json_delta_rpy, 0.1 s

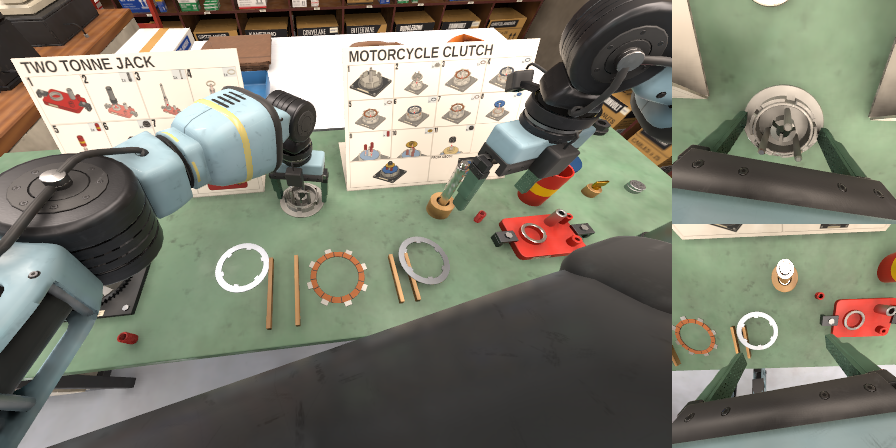R 376 -341 178, -1 0 -100, 0 -100 0, 110. L 601 -58 18, 0 1 -100, -38 -93 -1, 98. Base. Camera 203 -21 480, 53 -17 -83, -30 -95 0

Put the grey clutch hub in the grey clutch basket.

{"left": {"position": {"x": -0.1, "y": 0.0, "z": -0.4}, "grip": 0.64}}
